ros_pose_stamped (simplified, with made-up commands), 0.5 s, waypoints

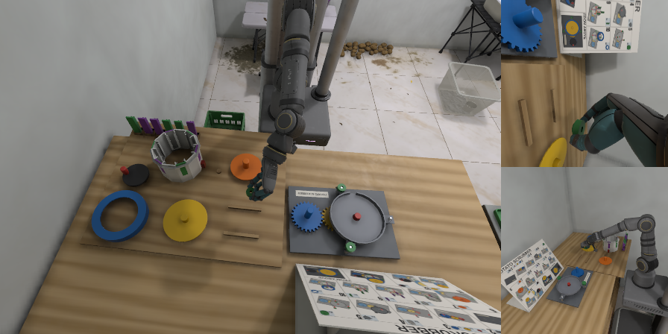R 520 -107 986, 11 -62 -78, 98 19 -1, 13, tips 12 22 104, 12 56 105, 5 38 52. Base. Camera 830 -87 1621, -53 -4 -85, -8 100 0
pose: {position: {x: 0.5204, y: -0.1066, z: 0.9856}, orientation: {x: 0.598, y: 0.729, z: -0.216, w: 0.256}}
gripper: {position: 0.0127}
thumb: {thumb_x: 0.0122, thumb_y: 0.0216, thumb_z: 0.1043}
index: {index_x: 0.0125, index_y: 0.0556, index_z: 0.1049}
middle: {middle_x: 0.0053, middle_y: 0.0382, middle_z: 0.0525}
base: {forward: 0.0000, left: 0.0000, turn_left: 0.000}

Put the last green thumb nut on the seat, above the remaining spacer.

pose: {position: {x: 0.5315, y: 0.0407, z: 0.9714}, orientation: {x: 0.597, y: 0.731, z: -0.210, w: 0.257}}
gripper: {position: 0.0000}
thumb: {thumb_x: 0.0132, thumb_y: 0.0347, thumb_z: 0.1012}
index: {index_x: 0.0152, index_y: 0.0433, index_z: 0.1011}
middle: {middle_x: 0.0053, middle_y: 0.0382, middle_z: 0.0523}
